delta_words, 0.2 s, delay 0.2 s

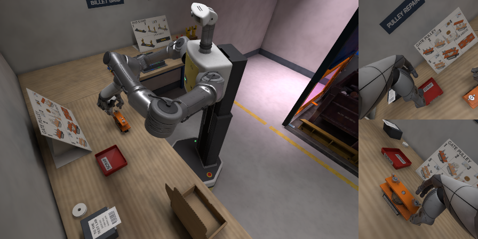R -369 837 873, -1 100 0, -55 0 -84, 60, tips 12 13 134, 25 89 135, 6 89 135, -11 43 71. L -296 619 666, 0 100 0, 86 0 51, 22, tips 15 -24 122, 17 -77 124, 7 -47 80, -11 -43 72. Base. Camera 938, 3 72 70, 100 -4 0

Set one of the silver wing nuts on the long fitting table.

R left 1 down 1 near 1 tipaway 0t500500500i500500500m500500500r500500500 L left 2 down 1 near 1 tipaway 0 open 1t500500500i500500500m500500500r500500500 B500500500
